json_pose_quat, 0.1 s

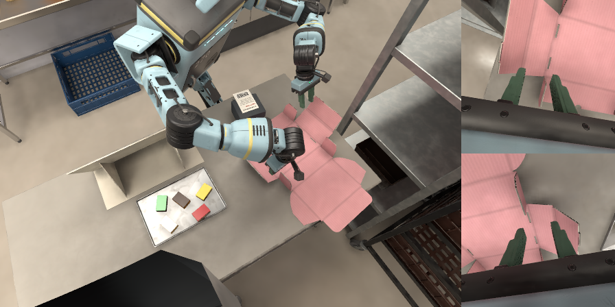R 584 -238 131, -11 3 -99, -28 -96 0, 40. L 529 88 130, 31 -8 -95, -27 -96 -1, 40. Base. Camera 708 -659 1010, -29 37 -88, 81 58 -2
{"right": {"position": [0.584, -0.238, 0.131], "rotation": [0.008, -0.989, 0.139, 0.055], "gripper": 0.040}, "left": {"position": [0.529, 0.088, 0.130], "rotation": [0.019, 0.977, -0.136, 0.163], "gripper": 0.040}, "base": [0.000, 0.000, 0.000]}

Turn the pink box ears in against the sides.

{"right": {"position": [0.617, -0.234, 0.116], "rotation": [0.010, -0.988, 0.139, 0.071]}, "left": {"position": [0.499, 0.082, 0.115], "rotation": [0.028, 0.965, -0.133, 0.226]}}
